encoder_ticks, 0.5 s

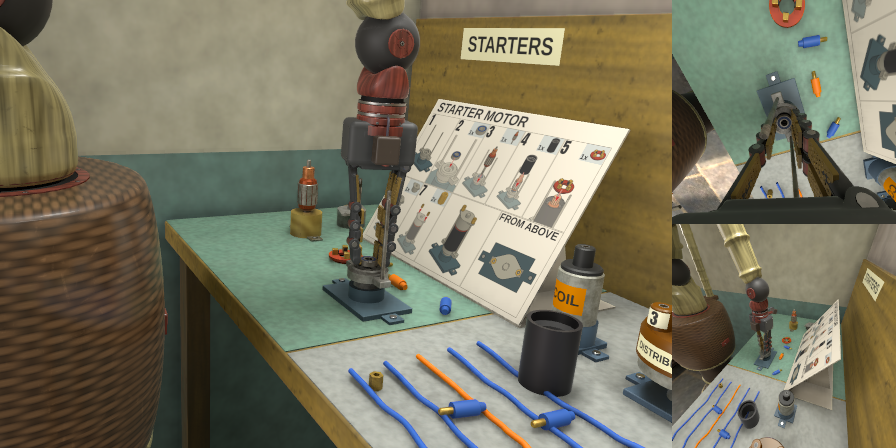R joints 3 22 20 117 1 21 100, 485 -24 80, -1 1 -100, 97 -25 -1, 23. Torso joints 275. Camera 61 -741 347, 44 86 -27, 90 -44 6
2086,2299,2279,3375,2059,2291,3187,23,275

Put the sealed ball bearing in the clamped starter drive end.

2085,2305,2282,3371,2056,2284,3190,34,275
